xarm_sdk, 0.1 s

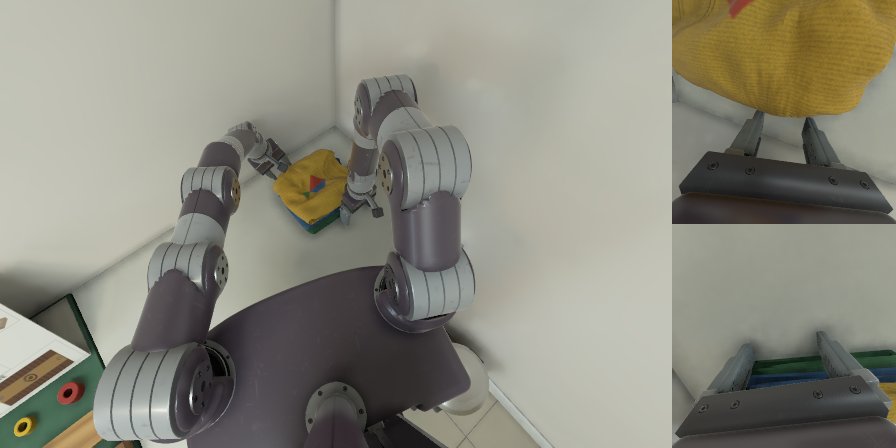R 392 -251 17, -1 0 -100, -34 94 0, 88. L 614 -73 46, 12 -31 -94, -28 90 -33, 54. Base. Camera 1 -24 871, 40 -16 -90, -37 -93 0
right.set_servo_cartesian([392.3, -251.2, 17.1, 179.9, -0.4, -159.8])
right.set_gripper_position(794)
left.set_servo_cartesian([613.8, -73.1, 45.5, -160.7, 1.5, -162.1])
left.set_gripper_position(487)
base.move(0.0, 0.0, 0.0)

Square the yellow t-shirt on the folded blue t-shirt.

right.set_servo_cartesian([392.4, -251.2, 16.9, 179.8, -0.4, -159.8])
left.set_servo_cartesian([611.3, -73.6, 37.1, -160.6, 1.6, -162.1])
base.move(0.1, -0.1, 0.0)
